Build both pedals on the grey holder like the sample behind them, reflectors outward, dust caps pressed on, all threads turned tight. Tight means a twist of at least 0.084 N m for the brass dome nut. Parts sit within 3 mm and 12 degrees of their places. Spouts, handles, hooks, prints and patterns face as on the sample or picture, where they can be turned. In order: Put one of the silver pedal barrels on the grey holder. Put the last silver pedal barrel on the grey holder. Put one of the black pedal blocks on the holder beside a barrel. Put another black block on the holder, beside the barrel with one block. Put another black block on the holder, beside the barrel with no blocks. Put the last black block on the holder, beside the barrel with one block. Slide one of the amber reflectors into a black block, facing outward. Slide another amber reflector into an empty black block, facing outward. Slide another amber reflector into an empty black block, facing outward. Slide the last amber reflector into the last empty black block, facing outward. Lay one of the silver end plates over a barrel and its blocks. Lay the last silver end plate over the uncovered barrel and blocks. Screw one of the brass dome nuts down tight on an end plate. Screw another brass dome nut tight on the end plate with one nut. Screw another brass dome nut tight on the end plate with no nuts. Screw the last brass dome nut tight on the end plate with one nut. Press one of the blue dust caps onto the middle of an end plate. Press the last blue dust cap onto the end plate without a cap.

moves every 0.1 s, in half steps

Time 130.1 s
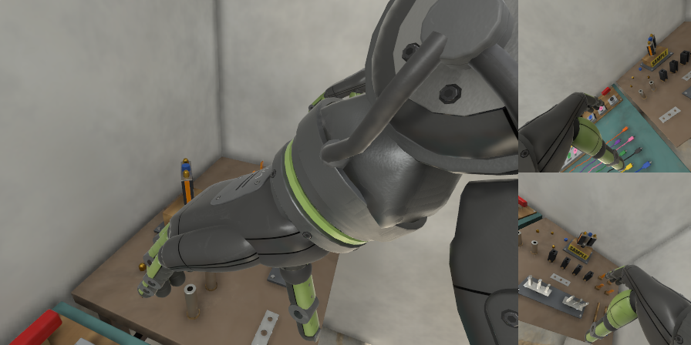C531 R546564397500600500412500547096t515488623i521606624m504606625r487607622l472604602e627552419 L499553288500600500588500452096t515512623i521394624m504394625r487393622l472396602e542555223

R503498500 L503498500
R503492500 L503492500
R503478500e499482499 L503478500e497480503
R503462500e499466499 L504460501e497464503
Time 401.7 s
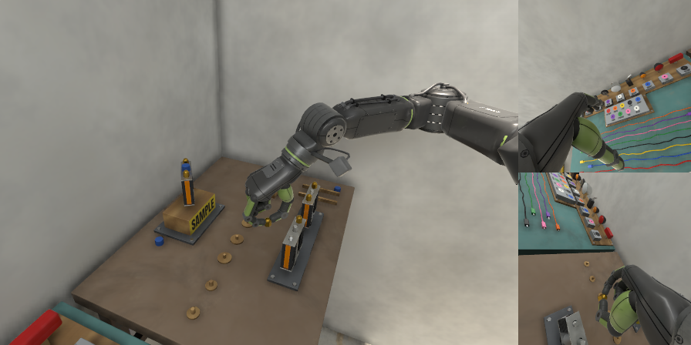C531 R511600362499600500406500467002t518534606i520557609m507545563r490543556l478542551e603550402 L467541207500600500599500484096t515512623i521394624m504394625r487393622l472396602e529543160

R571516498499486499500
R542522499
R520524499
R507516498
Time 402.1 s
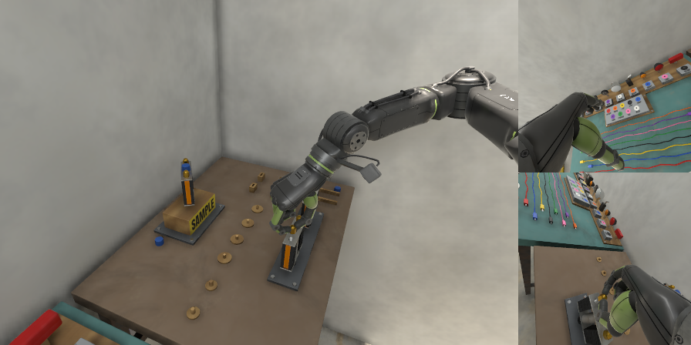C531 R521604361500600500408500461002t518534606i520557609m507545563r490543556l478542551e611543401 L467541207500600500599500484096t515512623i521394624m504394625r487393622l472396602e529543160

hold
R501498499500498500500
hold
hold
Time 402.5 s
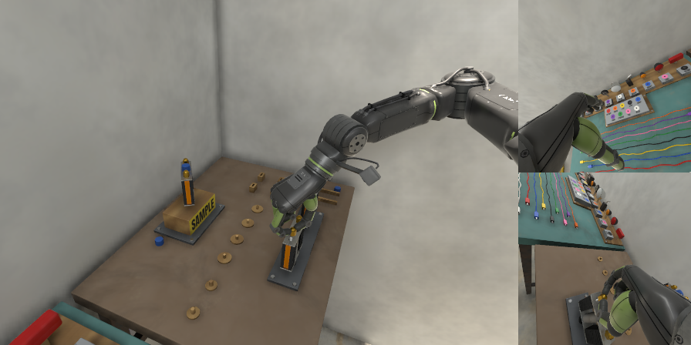C531 R521605361500600500408500460002t518534606i520557609m507545563r490543556l478542551e611543401 L467541207500600500599500484096t515512623i521394624m504394625r487393622l472396602e529543160

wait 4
R501498499
hold
Ri500489493
hold
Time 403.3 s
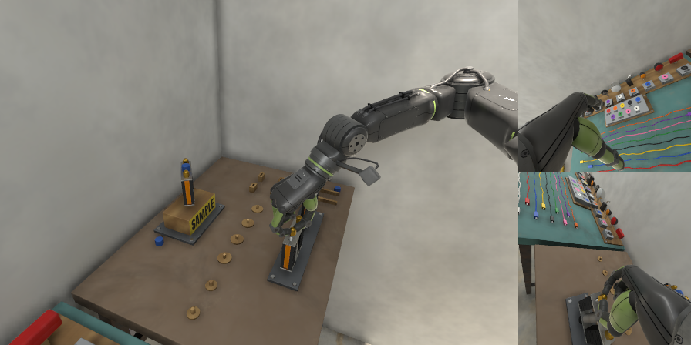C531 R521605361500600500408500461002t518534606i520557609m507545563r490543556l478542551e611543401 L467541207500600500599500484096t515512623i521394624m504394625r487393622l472396602e529543160

hold
R500498500499500501500
R500500503496500502500
R502504504496500502500
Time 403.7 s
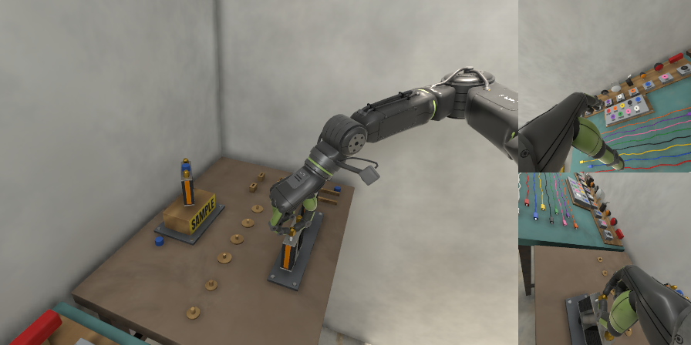C531 R520605362500600498408499461002t519534607i518557608m507545563r490543556l478542551e611543401 L467541207500600500599500484096t515512623i521394624m504394625r487393622l472396602e529543160

R501506501
R501508499499500501500
R501510499
R501510499
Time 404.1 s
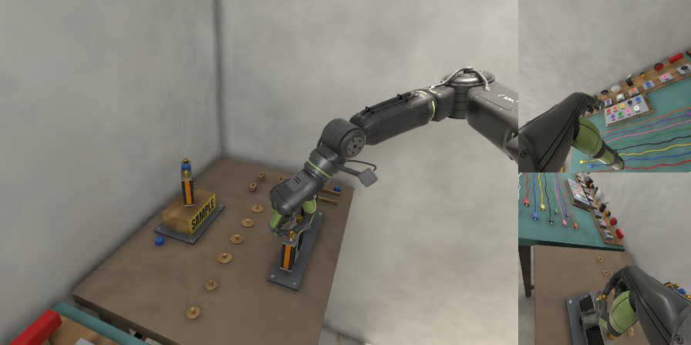C531 R520607362499600497408498461002t519534607i518557608m507545563r490543556l478542551e611543401 L467541207500600500599500484096t515512623i521394624m504394625r487393622l472396602e529543160

R501508499
R501504499
R501498499
hold
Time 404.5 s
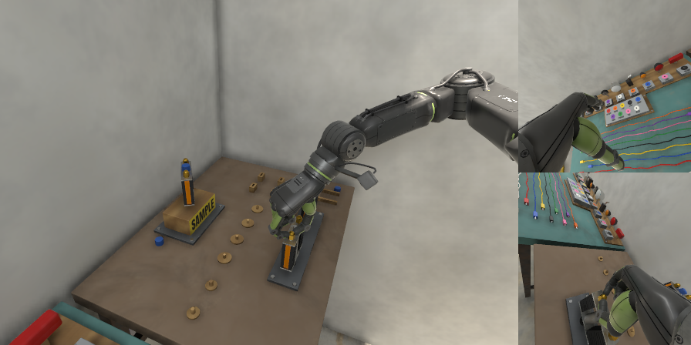C531 R520608362499600497408497461002t519533606i518557608m507545563r490543556l478542551e611543401 L467541207500600500599500484096t515512623i521394624m504394625r487393622l472396602e528543160

hold
hold
hold
hold
R500498500500512500500
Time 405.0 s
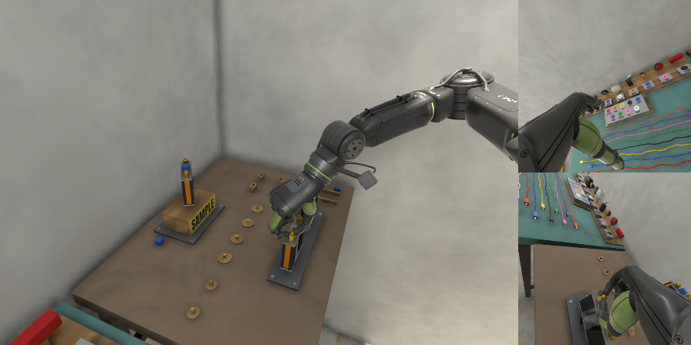C531 R520608362499600497408498462002t519533607i518557608m507545563r490543556l478542551e611543401 L467541207500600500599500484096t515512623i521394624m504394625r487393622l472396602e528543160

R500498500500526500500
R500498500500530500500
R500498500500530500500
R500498500500530500500
